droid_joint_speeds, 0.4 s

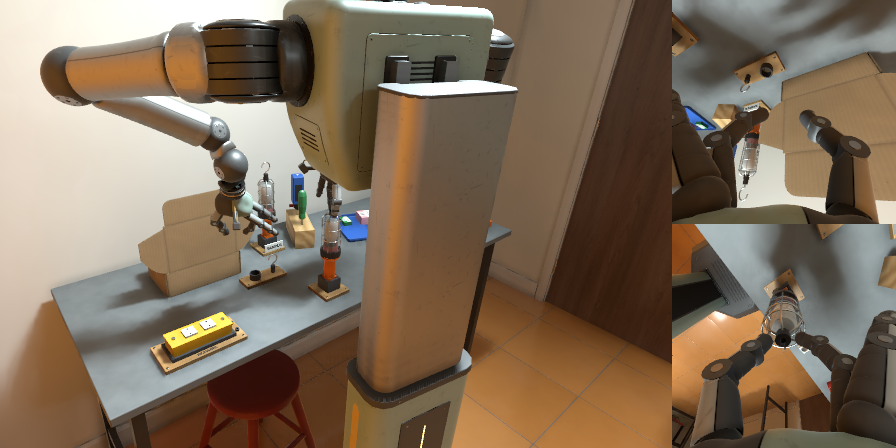R joints 103 23 -128 121 -55 -6 -160, 395 -113 1021, -1 1 -100, 95 -30 -1, 24, tips 0 -22 145, 23 96 135, 0 20 146, -23 100 131. L joints 83 42 -120 122 -44 -42 46, 459 143 977, 40 -13 -91, 33 94 0, 34, tips 0 27 145, 23 -103 129, 0 -25 147, -23 -102 129. Torso joints 927. Camera -589 459 1518, 77 -46 -43, -49 -87 5

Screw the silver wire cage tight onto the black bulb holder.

[-0.03, -0.01, -0.01, -0.02, 0.01, -0.02, -0.01, 0.97, 0.000, 0.014, -0.005, 0.000, -0.002, 0.002, 0.000, -0.023, -0.009, 0.000, 0.000, 0.000, 0.00, 0.00, 0.00, 0.00, 0.00, 0.00, 0.00, 0.73, 0.000, 0.000, 0.000, 0.000, 0.000, 0.000, 0.000, 0.000, 0.000, 0.000, 0.000, 0.000, 0.000]
